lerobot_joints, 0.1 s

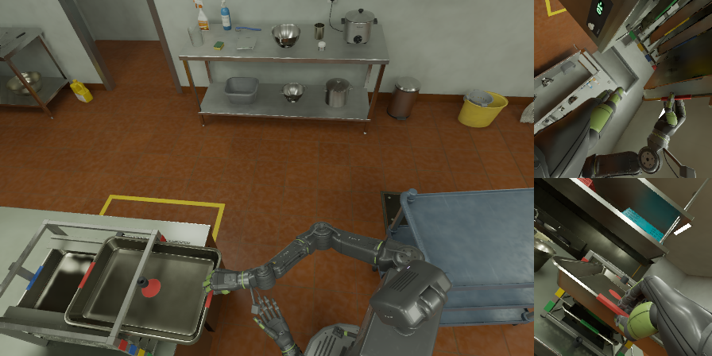R joints 73 4 -73 83 9 -49 61, 604 172 318, 57 36 -74, 63 39 67, 0, tips 16 37 122, 21 50 124, 5 48 123, -12 47 121, -26 49 109. L joints -20 -2 -6 107 144 -39 38, 397 112 210, 36 -20 91, -81 41 41, 28, tips 55 -104 75, 27 -143 97, 5 -151 105, -18 -145 97, -40 -124 84. Torso joints 456. Base. Camera 184 351 1406, 36 -52 -78, -86 -51 -5
{"right_j1.pos": 73.2, "right_j2.pos": 3.7, "right_j3.pos": -72.5, "right_j4.pos": 83.2, "right_j5.pos": 9.1, "right_j6.pos": -48.8, "right_j7.pos": 61.4, "right_grip.pos": 0, "right_thumb_x.pos": 16.1, "right_thumb_y.pos": 37.5, "right_thumb_z.pos": 122.1, "right_index_x.pos": 21.1, "right_index_y.pos": 49.9, "right_index_z.pos": 124.2, "right_middle_x.pos": 5.2, "right_middle_y.pos": 48.2, "right_middle_z.pos": 123.1, "right_ring_x.pos": -11.6, "right_ring_y.pos": 46.5, "right_ring_z.pos": 120.7, "right_little_x.pos": -26.5, "right_little_y.pos": 48.7, "right_little_z.pos": 109.1, "left_j1.pos": -20.4, "left_j2.pos": -1.7, "left_j3.pos": -5.6, "left_j4.pos": 107.0, "left_j5.pos": 143.6, "left_j6.pos": -38.5, "left_j7.pos": 37.6, "left_grip.pos": 29, "left_thumb_x.pos": 55.4, "left_thumb_y.pos": -103.8, "left_thumb_z.pos": 74.6, "left_index_x.pos": 26.9, "left_index_y.pos": -143.1, "left_index_z.pos": 96.9, "left_middle_x.pos": 4.5, "left_middle_y.pos": -150.9, "left_middle_z.pos": 105.3, "left_ring_x.pos": -18.2, "left_ring_y.pos": -145.2, "left_ring_z.pos": 96.9, "left_little_x.pos": -40.3, "left_little_y.pos": -124.2, "left_little_z.pos": 83.8, "t1.pos": 455.9, "forward.pos": 0.0, "left.pos": 0.0, "turn_left.pos": 0.0}

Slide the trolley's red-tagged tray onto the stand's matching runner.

{"right_j1.pos": 73.5, "right_j2.pos": 2.9, "right_j3.pos": -72.7, "right_j4.pos": 81.9, "right_j5.pos": 9.5, "right_j6.pos": -48.8, "right_j7.pos": 61.1, "right_grip.pos": 0, "right_thumb_x.pos": 17.0, "right_thumb_y.pos": 68.6, "right_thumb_z.pos": 107.1, "right_index_x.pos": 18.1, "right_index_y.pos": 23.9, "right_index_z.pos": 108.2, "right_middle_x.pos": 4.9, "right_middle_y.pos": 36.3, "right_middle_z.pos": 115.2, "right_ring_x.pos": -11.0, "right_ring_y.pos": 42.4, "right_ring_z.pos": 118.7, "right_little_x.pos": -26.5, "right_little_y.pos": 46.7, "right_little_z.pos": 108.1, "left_j1.pos": -20.2, "left_j2.pos": -1.4, "left_j3.pos": -5.2, "left_j4.pos": 106.7, "left_j5.pos": 143.9, "left_j6.pos": -38.8, "left_j7.pos": 37.9, "left_grip.pos": 30, "left_thumb_x.pos": 55.0, "left_thumb_y.pos": -104.0, "left_thumb_z.pos": 74.6, "left_index_x.pos": 26.9, "left_index_y.pos": -142.9, "left_index_z.pos": 97.0, "left_middle_x.pos": 4.5, "left_middle_y.pos": -154.2, "left_middle_z.pos": 101.0, "left_ring_x.pos": -18.1, "left_ring_y.pos": -145.2, "left_ring_z.pos": 96.9, "left_little_x.pos": -40.3, "left_little_y.pos": -124.2, "left_little_z.pos": 83.8, "t1.pos": 456.0, "forward.pos": 44.5, "left.pos": 18.2, "turn_left.pos": 0.0}
